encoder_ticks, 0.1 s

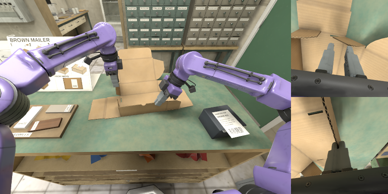R joints 116 56 78 109 -30 -86 -15, 463 -126 74, -1 48 -88, -100 -1 1, 2. L joints 122 9 64 56 -15 -113 -12, 590 64 117, 0 0 -100, 100 0 0, 25. Torso joints 615. Base. Head -9 45. Camera 131 -13 454, 70 -11 -71, -16 -99 0
3365,2688,2933,3293,1705,1069,1873,2,3438,2149,2774,2690,1872,763,1911,25,615,0,0,2048,1945,2558

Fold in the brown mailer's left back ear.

3366,2685,2932,3291,1707,1066,1876,0,3430,2149,2771,2690,1857,781,1906,25,615,0,0,2048,1945,2558
